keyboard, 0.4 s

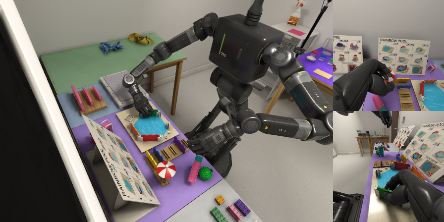R -25 820 837, 62 79 -1, 14 -12 -98, 2, tips 15 37 124, 21 55 125, 4 53 125, -13 53 121, -28 51 109. L 153 621 477, -49 76 42, 65 0 76, 18, tips 15 -30 125, 21 -63 125, 4 -63 126, -12 -63 122, -27 -65 109. Base. Camera 884, 5 70 71, 100 -8 0

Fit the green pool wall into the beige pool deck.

R> f4 z2 thumb 0 -8 2 index 0 5 1 middle 0 4 1 ring 0 2 0 little 0 2 0 L> x1
